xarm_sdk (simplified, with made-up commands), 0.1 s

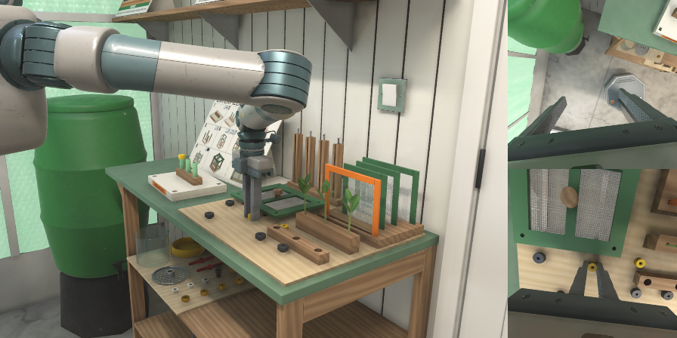R 476 -429 22, -1 0 -100, -43 -90 0, 21. L 397 419 339, 0 0 -100, 0 -100 0, 128. Base. Camera -484 -1012 456, 83 50 -26, 52 -86 0
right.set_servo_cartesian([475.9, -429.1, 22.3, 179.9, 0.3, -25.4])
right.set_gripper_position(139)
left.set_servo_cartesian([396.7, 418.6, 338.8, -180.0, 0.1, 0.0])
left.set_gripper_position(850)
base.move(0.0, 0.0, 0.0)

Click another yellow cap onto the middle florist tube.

right.set_servo_cartesian([475.8, -427.4, 32.4, 179.9, 0.3, -25.4])
right.set_gripper_position(73)
left.set_servo_cartesian([396.9, 418.5, 338.8, -180.0, 0.1, 0.0])
